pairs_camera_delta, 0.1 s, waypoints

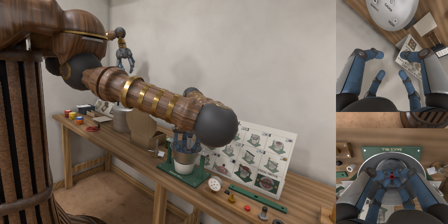R 87 199 933, -8 96 25, -8 -26 96, 14, tips 0 -18 179, 18 0 179, 0 16 178, -17 0 178. L -334 -340 1528, 6 84 54, -66 44 -61, 69, tips 0 45 179, 45 0 179, 0 -44 179, -44 0 178. Base. Camera 1304, 8 -97 -25

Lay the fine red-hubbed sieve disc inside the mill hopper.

R: position x=-1 y=+8 z=+2 grip=-14 thumb thumb_x=+0 thumb_y=+12 thumb_z=-7 index index_x=-17 index_y=-4 index_z=-10 middle middle_x=+2 middle_y=-16 middle_z=-9 ring ring_x=+16 ring_y=+1 ring_z=-9 | L: position x=+0 y=+0 z=-1 grip=-1 thumb thumb_x=+0 thumb_y=+0 thumb_z=+0 index index_x=+0 index_y=+0 index_z=+0 middle middle_x=+0 middle_y=+0 middle_z=+0 ring ring_x=+0 ring_y=+0 ring_z=+0 | base forward=+0 left=+0 turn_left=-0.1
